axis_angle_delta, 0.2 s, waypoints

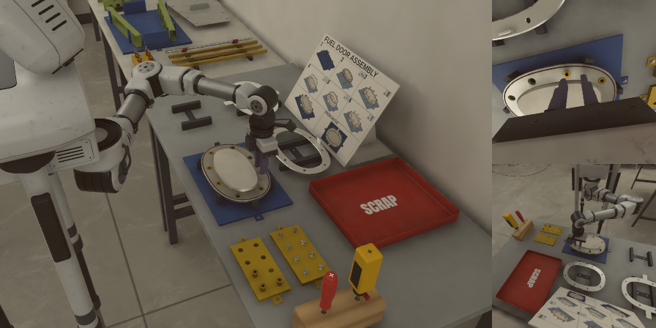R 682 16 925, 1 0 -100, 0 -100 0, 26. Base. Camera 191 -951 1788, 33 71 -62, 91 -41 1

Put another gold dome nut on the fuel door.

position: -2.3 -4.3 0.3; rotation: 0.47 0.45 -0.76 0.1; gripper: 2.9
